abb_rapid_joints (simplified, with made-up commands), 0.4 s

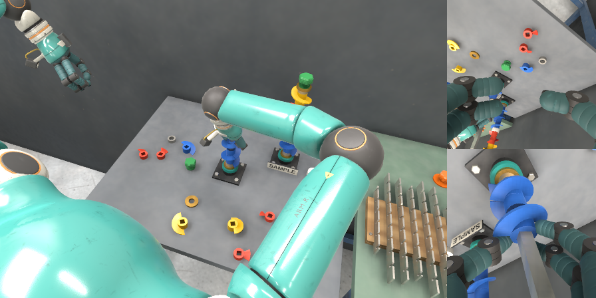R joints 133 39 -92 99 77 -72 19, 566 44 150, 47 7 -88, 23 95 20, 17, tips 0 -18 145, 12 21 147, -12 12 145. L joints 79 132 -51 105 147 -75 -134, 404 419 279, 22 -45 -87, 71 69 -18, 32, tips 0 25 130, 12 -24 131, -12 -24 130. Torso joints 361. Base. Camera 16 -261 763, 59 36 -72, 55 -84 3
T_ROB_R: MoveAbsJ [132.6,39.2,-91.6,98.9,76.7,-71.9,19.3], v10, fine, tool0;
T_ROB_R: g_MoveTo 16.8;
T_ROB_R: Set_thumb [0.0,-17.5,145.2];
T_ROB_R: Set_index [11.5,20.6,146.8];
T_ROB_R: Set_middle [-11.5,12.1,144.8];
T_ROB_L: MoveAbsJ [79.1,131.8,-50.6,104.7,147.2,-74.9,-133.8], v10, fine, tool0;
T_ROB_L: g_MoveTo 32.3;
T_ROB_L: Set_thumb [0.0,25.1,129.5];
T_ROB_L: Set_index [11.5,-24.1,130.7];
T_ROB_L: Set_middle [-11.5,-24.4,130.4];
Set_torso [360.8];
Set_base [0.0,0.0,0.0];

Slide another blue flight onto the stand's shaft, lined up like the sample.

T_ROB_R: MoveAbsJ [131.2,38.7,-92.1,99.1,75.0,-71.2,20.3], v40, fine, tool0;
T_ROB_R: g_MoveTo 19.2;
T_ROB_R: Set_thumb [0.0,-19.4,145.4];
T_ROB_R: Set_index [11.5,22.2,146.8];
T_ROB_R: Set_middle [-11.5,13.6,144.8];
T_ROB_L: g_MoveTo 32.8;
T_ROB_L: Set_thumb [0.0,25.1,129.6];
T_ROB_L: Set_index [11.5,-24.2,130.6];
T_ROB_L: Set_middle [-11.5,-24.5,130.3];
Set_base [-0.1,0.0,0.0];
